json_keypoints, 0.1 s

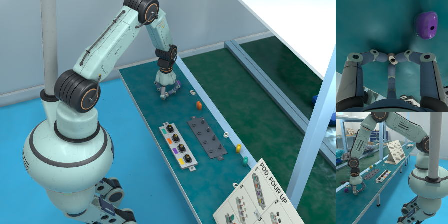R 412 259 0, 0 0 -100, 40 -91 0, 21, tips 0 -19 132, 16 9 133, -16 9 132. Base. Camera -189 -1161 1348, 29 67 -69, 92 -39 1
{"arm": {"points": [412.4, 258.3, 119.8, 404.2, 277.1, -0.1, 420.6, 239.9, -0.2], "thumb": [0.0, -19.1, 132.4], "index": [15.7, 8.7, 132.5], "middle": [-15.7, 8.6, 132.5]}, "base": [0.0, 0.0, 0.000]}

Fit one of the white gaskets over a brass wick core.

{"arm": {"points": [411.6, 256.0, 135.2, 403.7, 274.0, 15.2, 419.5, 238.5, 15.1], "thumb": [0.0, -18.6, 132.1], "index": [14.7, 8.1, 132.0], "middle": [-14.8, 8.0, 131.9]}}
